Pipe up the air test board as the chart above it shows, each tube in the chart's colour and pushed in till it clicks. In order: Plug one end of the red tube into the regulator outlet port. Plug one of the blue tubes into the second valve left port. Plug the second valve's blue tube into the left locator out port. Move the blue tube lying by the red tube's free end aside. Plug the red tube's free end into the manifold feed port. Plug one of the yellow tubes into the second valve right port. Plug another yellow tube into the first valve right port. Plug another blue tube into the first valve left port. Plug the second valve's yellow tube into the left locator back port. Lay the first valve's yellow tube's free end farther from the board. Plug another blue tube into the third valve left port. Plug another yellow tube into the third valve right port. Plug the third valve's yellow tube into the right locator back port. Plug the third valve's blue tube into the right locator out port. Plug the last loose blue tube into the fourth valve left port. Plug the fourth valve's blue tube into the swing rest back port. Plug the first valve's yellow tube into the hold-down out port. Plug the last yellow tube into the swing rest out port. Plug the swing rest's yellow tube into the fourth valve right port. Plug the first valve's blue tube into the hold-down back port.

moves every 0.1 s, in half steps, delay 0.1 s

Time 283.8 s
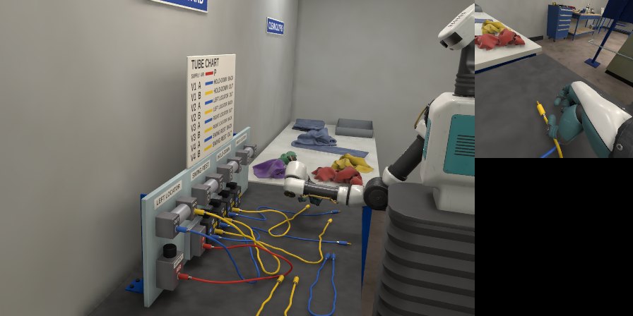C515 R579659658490588546598500520010t518529607i518565608m506544574r490540566l479539560e625622589

R501498498
hold
R498504504498502499500
R496518514496502498500
R494532519
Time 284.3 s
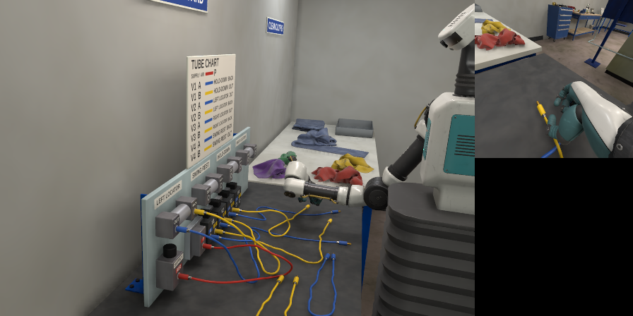C515 R578660658491589546598500519010t518529607i518565608m506544574r490540566l479539560e624621590

R494544517496500498500
R497542512
R499530506
R499514502
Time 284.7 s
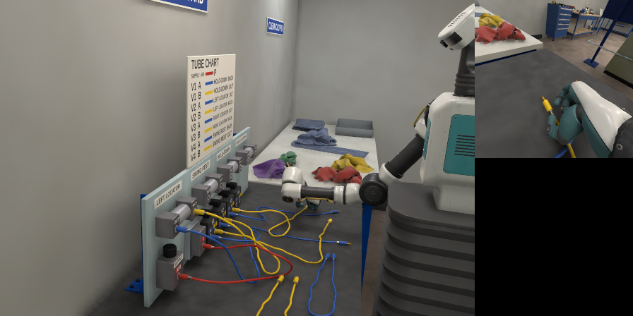C515 R577669662492590544598499519010t518529607i518565608m506544574r490540566l479539560e622619592

hold
hold
hold
R499496497
